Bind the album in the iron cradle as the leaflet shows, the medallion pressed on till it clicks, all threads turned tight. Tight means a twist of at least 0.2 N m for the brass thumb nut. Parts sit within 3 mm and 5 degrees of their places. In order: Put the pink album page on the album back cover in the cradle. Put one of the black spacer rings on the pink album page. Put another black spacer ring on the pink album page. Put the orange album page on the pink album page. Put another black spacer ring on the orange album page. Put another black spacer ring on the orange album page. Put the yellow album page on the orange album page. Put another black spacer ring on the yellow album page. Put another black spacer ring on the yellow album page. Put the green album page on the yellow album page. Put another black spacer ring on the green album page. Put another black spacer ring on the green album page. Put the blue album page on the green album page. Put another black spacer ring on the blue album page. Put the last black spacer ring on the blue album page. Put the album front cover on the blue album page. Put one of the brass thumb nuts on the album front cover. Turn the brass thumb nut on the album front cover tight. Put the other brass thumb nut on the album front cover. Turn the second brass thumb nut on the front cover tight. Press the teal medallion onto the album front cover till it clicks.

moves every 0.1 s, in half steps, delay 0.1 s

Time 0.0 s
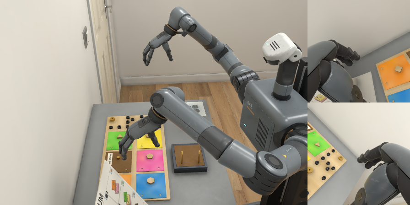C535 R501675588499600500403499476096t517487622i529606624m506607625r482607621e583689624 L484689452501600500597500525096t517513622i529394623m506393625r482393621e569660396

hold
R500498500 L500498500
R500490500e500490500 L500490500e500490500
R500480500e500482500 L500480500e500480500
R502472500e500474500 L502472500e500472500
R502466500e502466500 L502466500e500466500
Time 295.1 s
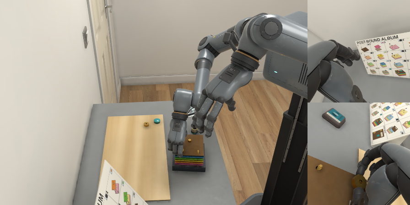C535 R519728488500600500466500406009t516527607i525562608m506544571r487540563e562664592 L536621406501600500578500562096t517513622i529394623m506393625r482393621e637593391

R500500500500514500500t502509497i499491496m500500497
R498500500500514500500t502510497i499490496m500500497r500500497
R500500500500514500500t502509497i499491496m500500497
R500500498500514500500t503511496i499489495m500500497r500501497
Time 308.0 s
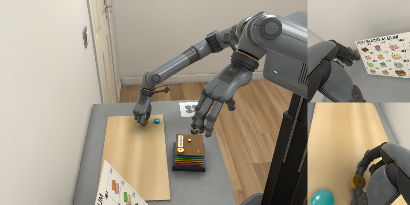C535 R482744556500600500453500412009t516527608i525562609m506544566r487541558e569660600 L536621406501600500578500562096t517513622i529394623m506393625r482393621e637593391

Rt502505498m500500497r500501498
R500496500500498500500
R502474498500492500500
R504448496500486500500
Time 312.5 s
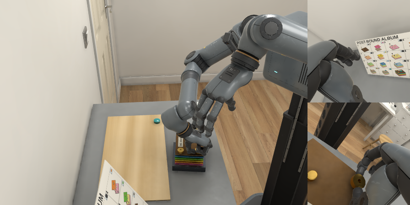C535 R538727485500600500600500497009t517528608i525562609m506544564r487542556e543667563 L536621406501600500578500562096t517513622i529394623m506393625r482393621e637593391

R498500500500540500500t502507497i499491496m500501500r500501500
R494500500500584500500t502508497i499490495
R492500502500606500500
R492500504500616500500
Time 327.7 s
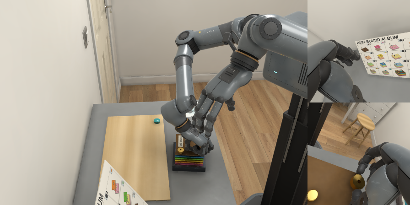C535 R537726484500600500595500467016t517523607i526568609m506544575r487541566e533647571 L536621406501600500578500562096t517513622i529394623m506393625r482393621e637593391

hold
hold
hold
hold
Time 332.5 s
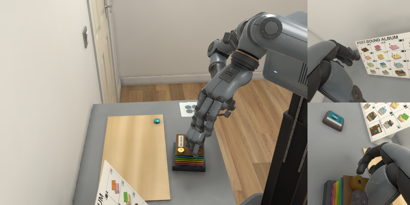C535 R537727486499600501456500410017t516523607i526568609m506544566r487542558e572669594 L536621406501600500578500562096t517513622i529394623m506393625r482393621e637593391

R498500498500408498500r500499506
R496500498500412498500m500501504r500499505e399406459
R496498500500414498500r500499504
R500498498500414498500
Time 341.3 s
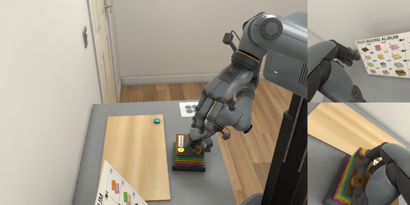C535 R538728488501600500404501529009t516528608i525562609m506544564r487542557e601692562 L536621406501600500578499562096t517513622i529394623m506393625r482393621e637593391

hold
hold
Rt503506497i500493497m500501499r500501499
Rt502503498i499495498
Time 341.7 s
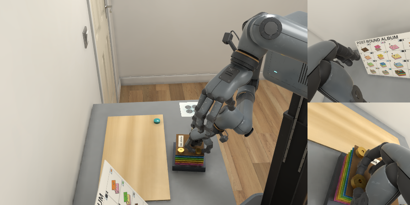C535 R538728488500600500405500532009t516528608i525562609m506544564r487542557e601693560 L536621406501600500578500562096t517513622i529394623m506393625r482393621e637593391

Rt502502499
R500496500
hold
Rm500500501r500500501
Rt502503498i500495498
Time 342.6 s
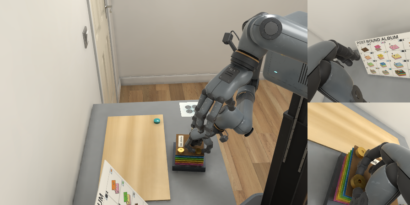C535 R538728488500600500405500532010t517527608i525563610m506545564r486543557e601693561 L536621406501600500578500562096t517513622i529394623m506393625r482393621e637593391

R498496500500454500500t500498500
R496496500498422500500t500498500i500502499e459470591
R496496500498402500500t500497500i500503499
R496496502500392500500t500496500i500504500
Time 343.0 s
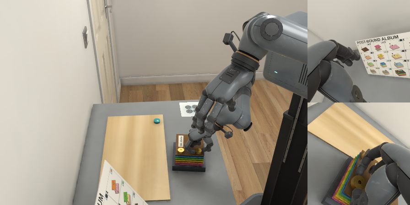C535 R538727487500600500401500490014t517525609i526565609m506545563r486543556e593687577 L536621406501600500578499562096t517513622i529394623m506393625r482393621e637593391

R498496498500388500500t500496500e407420599
R500498496498386498500t500500499i500503500m500499504r500499504
R498500494498388498500m500498507r500497506
R500500494498390498500m500499508r500498507
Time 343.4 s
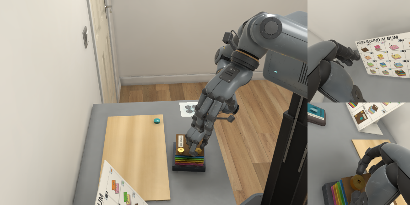C535 R537727487500600501441501419018t517522608i526569609m506544565r487542558e570667594 L536621406501600500578500562096t517513622i529394623m506393625r482393621e637593391

R500500496498400498500m500500507r500499506
R498500498498412498500m500500505r500500505
R496498500498416498500m500500503
R496498500500418500500t501501500e431444452
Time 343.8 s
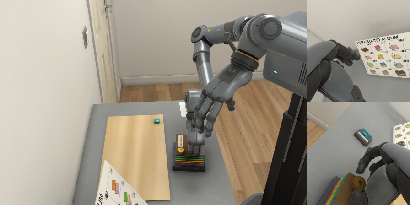C535 R537727486500600500510501401017t517523608i526569609m506543574r487541566e545644590 L536621406501600500578500562096t517513622i529394623m506393625r482393621e637593391

R498498498500418500500
R504498496500406498500
R506498494500396498500
R506498494498398498500
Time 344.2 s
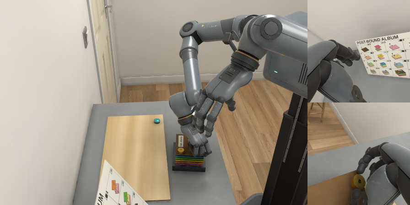C535 R537727485499600500570501428016t518524608i526569609m506544574r487541566e536644577 L536621406501600500578500562096t517513622i529394623m506393625r482393621e637592391

R504500496500412498500
R504500498502446498500
R502498500
R500498502500496500500
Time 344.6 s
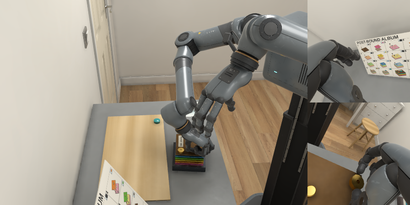C535 R538727484500600500596500473016t518524608i526569609m506544574r487541566e533648568 L536621406501600500578499562096t517513622i529394623m506393625r482393621e637593391

R500500502
hold
hold
hold
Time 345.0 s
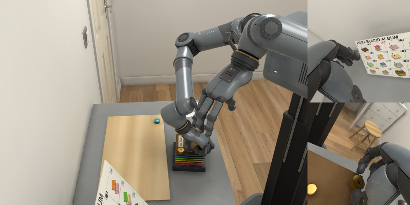C535 R538727485500600500596500473016t518524608i526569609m506544574r487541566e533648568 L536621406501600500578500562096t517513622i529394623m506393625r482393621e637593391

hold
hold
hold
R502504500500480500500t500504500i500495500
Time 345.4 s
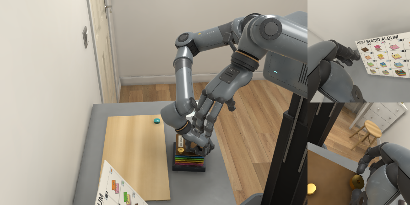C535 R538727484500600500596500473016t518524608i526569609m506544574r487541566e533648568 L536621406501600500578499562096t517513622i529394623m506393625r482393621e637593391

R502506500500464500500
R502504500500466500500t500503500i500495500
Rt500498500i500495500
R500500500502530500500i500495500
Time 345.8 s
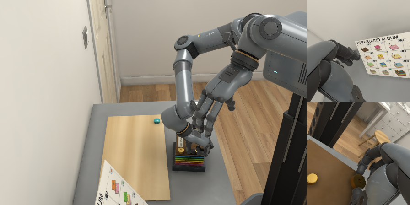C535 R538728484500600500600500492012t518526608i526565609m506544574r487541566e532650563 L536621406501600500578499562096t517513622i529394623m506393625r482393621e637593391

R498500502502578500500i500499500
R494500504500604500500t500503499i500498498r500500499e524474581
R494500504500614500500t501508498i500495497m500500497r500500497
R494500504500610500500t501510497i499492496
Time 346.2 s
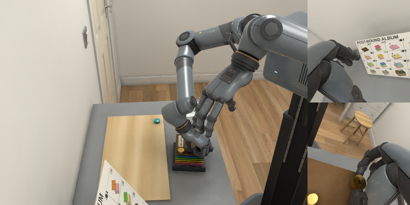C535 R538728485500600501586500449013t517524608i525563609m506544574r487541566e535647573 L536621406501600500578499562096t517513622i529394623m506393625r482393621e637593391

R496500504500602500500m500500497r500500497e546492571
R498498502500594500500t501508498i499490496m500500497r500500497e568532568
R500498502498590500500m500500497e586560560
R500498502498590502500t502508497m500500497r500500497
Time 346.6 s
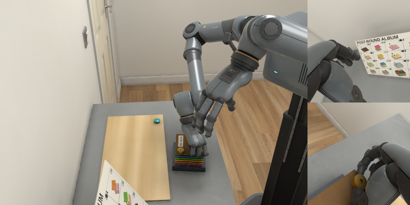C535 R537728486501600501518501402009t516527608i525562609m506544570r487541562e549650591 L536621406501600500578499562096t517513622i529394623m506393625r482393621e637593391

R500498504500596502500m500500497r500500497
R500498504500606502500
R500496504500612502500t503508497m500500497r500501497
R500496504500618502500
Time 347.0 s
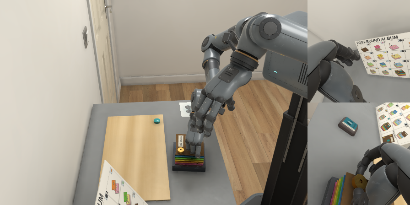C535 R537728487501600500456501410009t516527608i525562609m506544567r487541559e569667594 L535621406501600500578499562096t517513622i529394623m506393625r482393621e637592391

R500498504502620502500
R502498504502622502500m500501498r500501499
R504498502502616502500e579558380
R506500502502606500500e535540391
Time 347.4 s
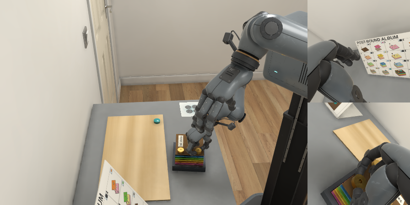C535 R538728488501600499401501487009t517527608i525562609m506544564r487542557e602690570 L536621406501600500578499562096t517513622i529394623m506393625r482393621e637593391

R506498500502576500500e502522424
R504498500502534500500
R502498500502510500500
Rt502507497i499492496
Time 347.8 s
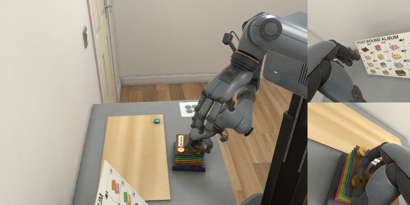C535 R539728488500600500405500531010t516527608i525562609m506545564r486542557e602693560 L535621406501600500578499562096t517513622i529394623m506393625r482393621e637593391

Rt502503498i499495497
R502498500500498500500t501502499i500497499
R500498500t499500500i500499500
R498496500500474500500t500499500i500500499
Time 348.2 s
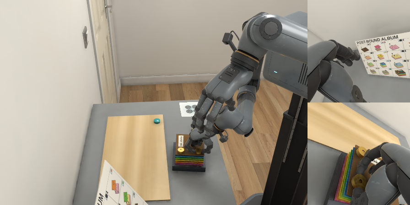C535 R539728488500600500405500531010t517527608i525563610m506545564r486542557e602693560 L536621406501600500578499562096t517513622i529394623m506393625r482393621e637593391

R496494500500438502500t500498500i500501500
R496494502498412502500t500497499i500502499e451464603
R496496500498398500500t500496500i500503500
R496496498500390500500t500496500i500503500
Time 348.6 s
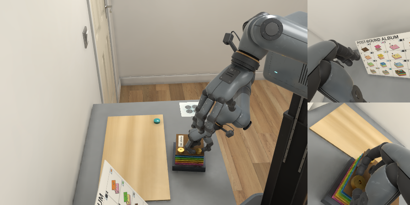C535 R538728488500600500402500482014t517525608i526565609m506545564r486542557e592686579 L536621406501600500578500562096t517513622i529394623m506393625r482393621e637593391

R498498496498388500500t500499500i500504500m500500501r500500501e399416593
R500500494498388498500t500501500m500499505r500499505
R500500494498386498500m500498507r500498506
R500498496498392498500t501501500m500499508r500498507
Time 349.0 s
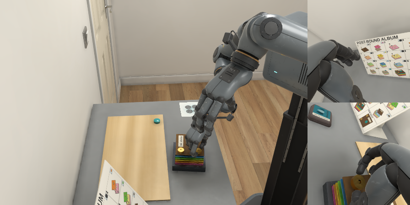C535 R537727487500600501448501414017t517523608i526569609m506544566r487542559e567665595 L536621406501600500578500562096t517513622i529394623m506393625r482393621e637593391

R500498498498404498500m500500506r500499505
R498498498498410498500m500501504r500500504
R496500498500414500500
R496500498500416500500e440464448
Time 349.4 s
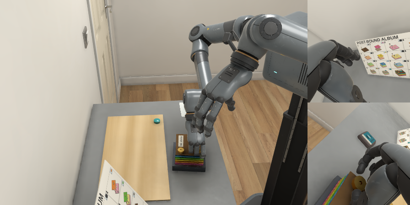C535 R537727486499600501518501402017t517523608i526569609m506544574r487540566e543643588 L536621406501600500578500562096t517513622i529394623m506393625r482393621e637593391

R502498496500410498500m500500501
R506496494498396498500
R506496494498396498500
R506498496500404498500
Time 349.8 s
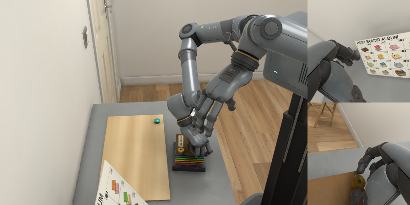C535 R537727485499600499578501437017t517523608i526569609m506544575r487541566e535646575 L536621406501600500578500562096t517513622i529394623m506393625r482393621e637593391

R504500498502430498500
R502500498502468498500
hold
hold
